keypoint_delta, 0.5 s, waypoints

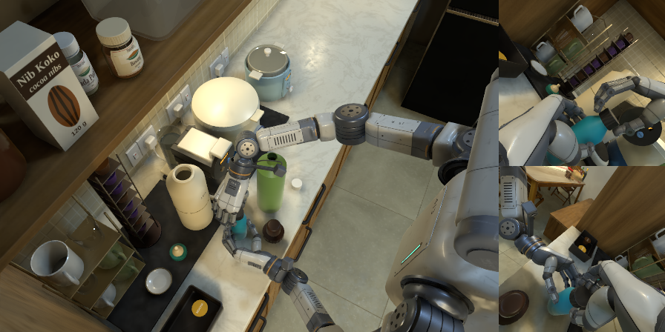R -53 940 447, 1 100 1, -46 2 -89, 42, tips 15 18 124, 20 75 125, 4 75 125, -12 76 122, -28 77 109. L -51 994 432, -27 -1 96, 96 0 27, 41, tips 15 -18 124, 22 -74 126, 4 -75 126, -13 -74 121, -28 -69 109. Camera 1087, -2 84 54, 100 2 0

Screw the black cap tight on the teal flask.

R500500500488501478511500524t502519497i500487498m500492499r500489499l501490500 L500500500485500496514501504t502463487i498521494m500513497r500506499l500500500
